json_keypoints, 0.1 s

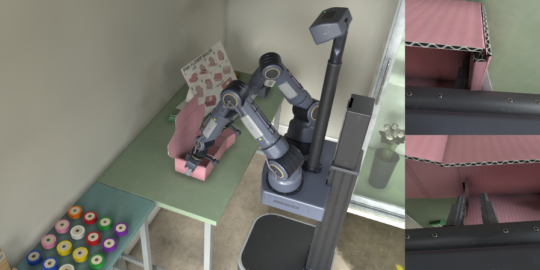R 492 -59 65, 50 0 -87, 0 100 0, 24. L 503 170 23, 34 -1 -94, 4 100 0, 9. Base. Camera -135 1530 1408, 31 -73 -61, -92 -39 1
{"right": {"points": [432.7, -59.1, 169.7, 492.2, -81.3, 65.5, 492.0, -37.2, 65.3]}, "left": {"points": [461.6, 172.2, 136.0, 503.4, 184.8, 23.2, 502.3, 156.1, 23.3]}, "base": [0.0, 0.0, 0.000]}

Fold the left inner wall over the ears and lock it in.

{"right": {"points": [409.7, -73.3, 209.1, 460.7, -88.1, 100.5, 460.8, -59.0, 100.5]}, "left": {"points": [461.4, 172.1, 135.9, 503.0, 180.9, 23.2, 502.3, 159.8, 23.3]}}
